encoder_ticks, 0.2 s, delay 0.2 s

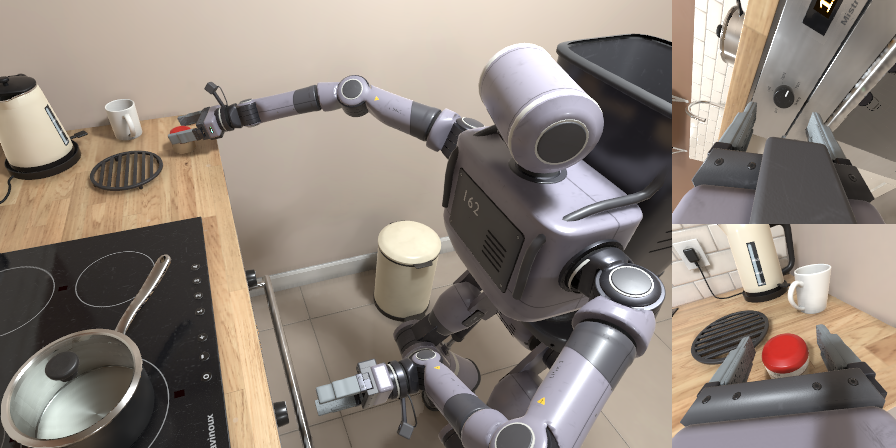R joints 107 49 -143 39 -126 -2 74, 703 -639 971, 93 -29 -24, -30 -95 1, 87. L joints 77 33 -124 113 -28 -91 45, 516 154 808, 100 -1 -1, -1 -25 -97, 75. Torso joints 258. Camera 615 562 1593, -22 -72 -65, -96 29 0
3265,2604,420,2497,614,2021,2889,87,2922,2420,642,3332,1726,1011,2564,75,258

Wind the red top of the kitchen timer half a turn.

3228,2585,372,2380,435,1825,3111,87,2922,2420,642,3332,1725,1011,2564,75,258
